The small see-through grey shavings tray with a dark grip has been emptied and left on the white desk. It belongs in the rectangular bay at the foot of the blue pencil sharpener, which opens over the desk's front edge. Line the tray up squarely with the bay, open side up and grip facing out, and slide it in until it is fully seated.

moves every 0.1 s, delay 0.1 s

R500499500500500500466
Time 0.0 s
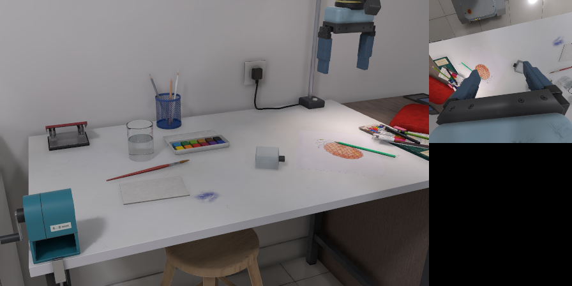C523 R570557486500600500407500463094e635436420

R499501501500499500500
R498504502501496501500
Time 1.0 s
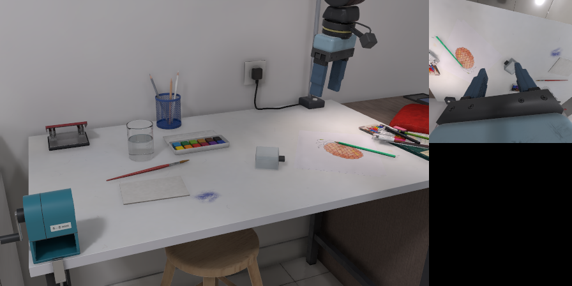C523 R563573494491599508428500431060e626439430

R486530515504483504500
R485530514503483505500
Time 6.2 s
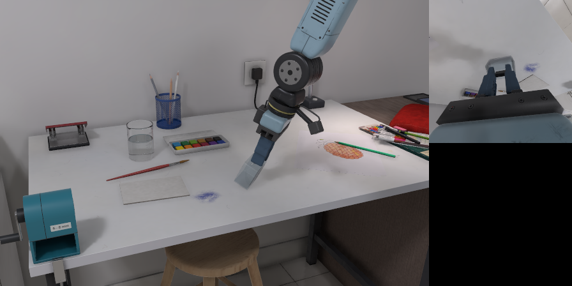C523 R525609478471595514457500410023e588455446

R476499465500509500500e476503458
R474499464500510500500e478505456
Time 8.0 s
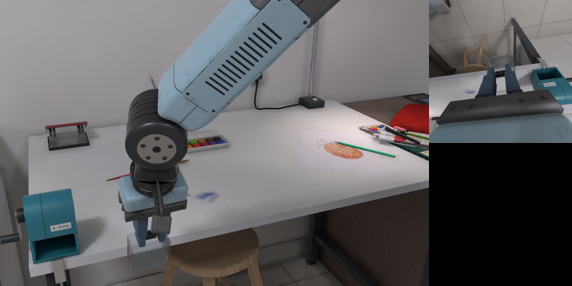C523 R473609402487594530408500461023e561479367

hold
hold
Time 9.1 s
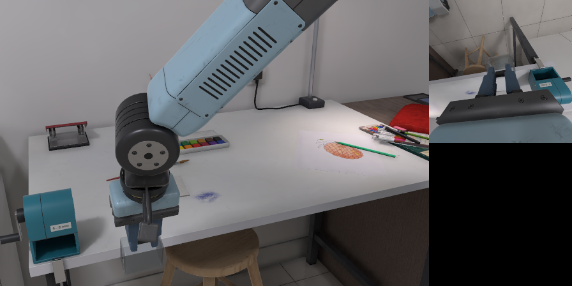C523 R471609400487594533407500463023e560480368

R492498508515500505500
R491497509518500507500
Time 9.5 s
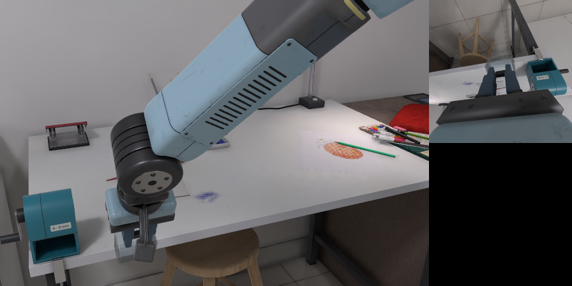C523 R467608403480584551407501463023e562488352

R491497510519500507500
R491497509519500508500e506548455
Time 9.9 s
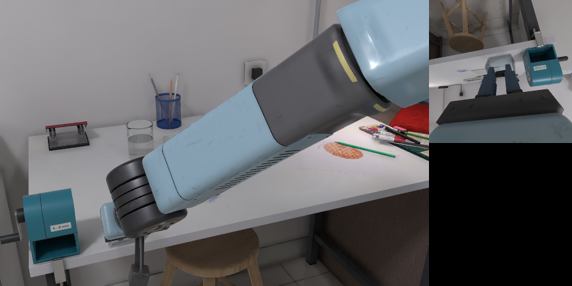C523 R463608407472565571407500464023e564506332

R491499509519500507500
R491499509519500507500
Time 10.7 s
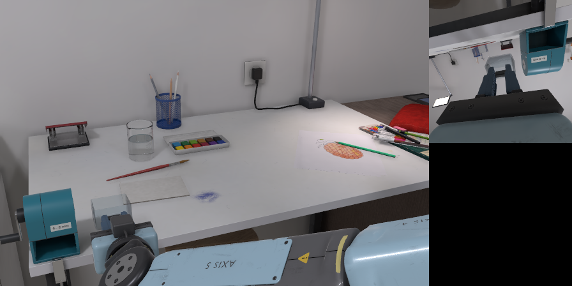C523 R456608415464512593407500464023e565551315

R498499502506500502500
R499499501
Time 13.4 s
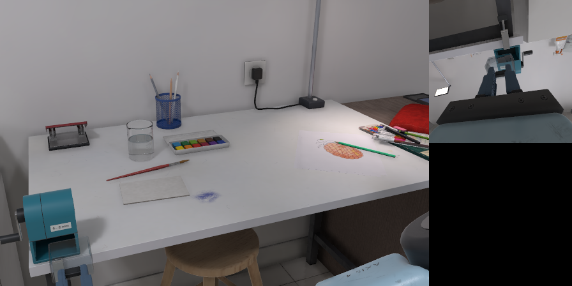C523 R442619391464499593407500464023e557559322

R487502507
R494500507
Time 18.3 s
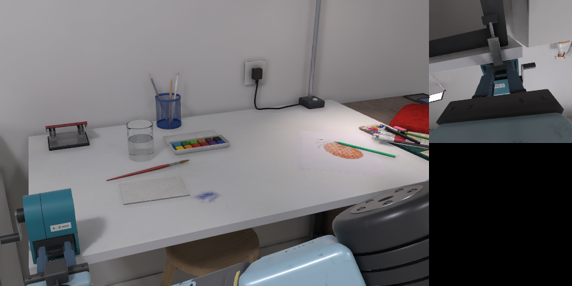C523 R430620409463500593407500463035e546565335

hold
R501499498
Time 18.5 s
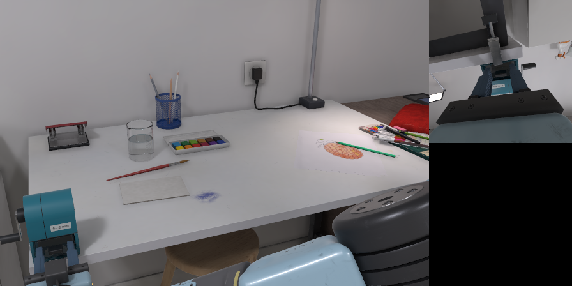C523 R430620409463499593407500463040e546565335

R503499492
R506498485500500500540
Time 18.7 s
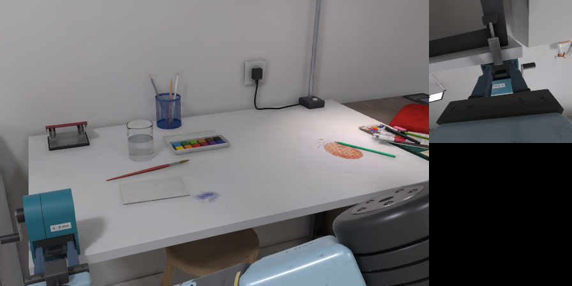C523 R430620409463499593407500463040e546565334

R509495476500500500540
R512492469500500500540
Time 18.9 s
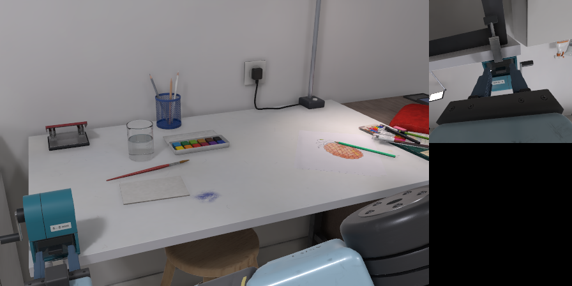C523 R431620406463499593407500463040e547564333

R514489462500500500540
R514486462500500500535
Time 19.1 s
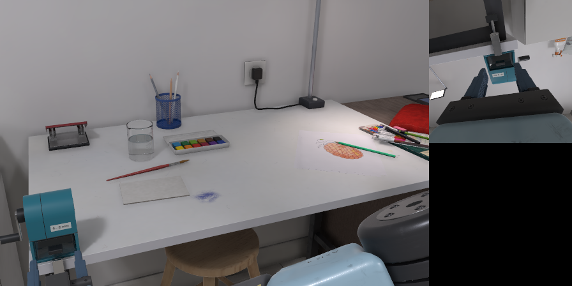C523 R435618398463499593407500463063e550563329

R511488470
R508491480
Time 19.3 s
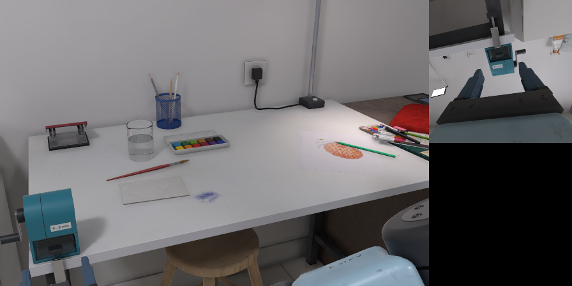C523 R437616391463499593407500463077e554560325

R504495491
R501497496
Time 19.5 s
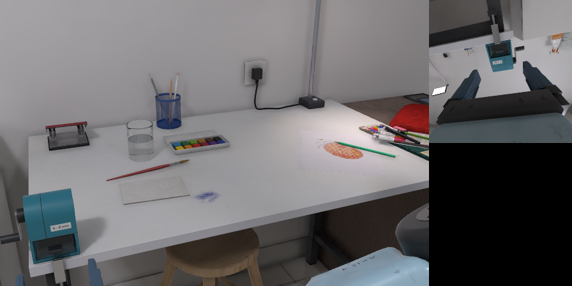C523 R439614386463499593407500463094e556558323

hold
hold
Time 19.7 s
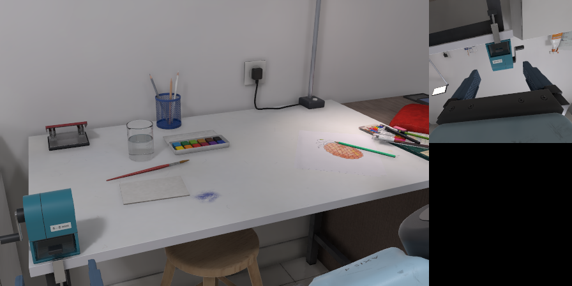C523 R439614386463499593407500463094e557558322

hold
hold
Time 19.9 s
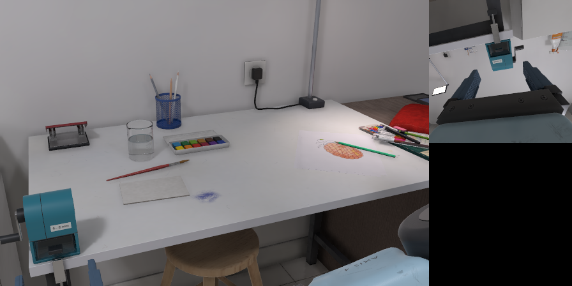C523 R439614386463499593407500463094e557558322

hold
hold
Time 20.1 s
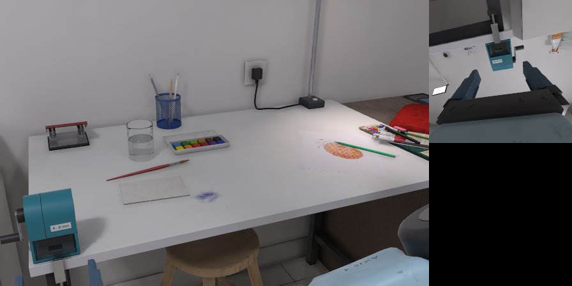C523 R439614386463499593407500463094e557558322

hold
hold
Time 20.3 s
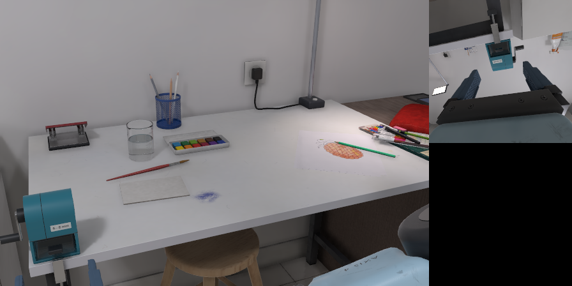C523 R439614386463499593407500463094e557558322

hold
hold
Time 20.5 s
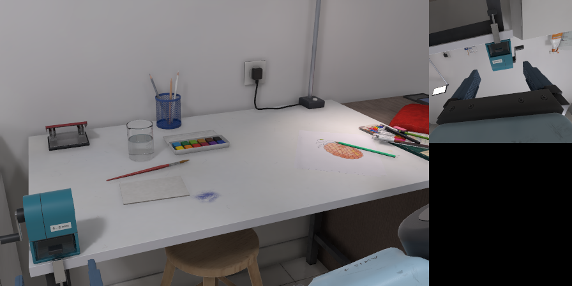C523 R439614386463499593407500463094e557558322

done
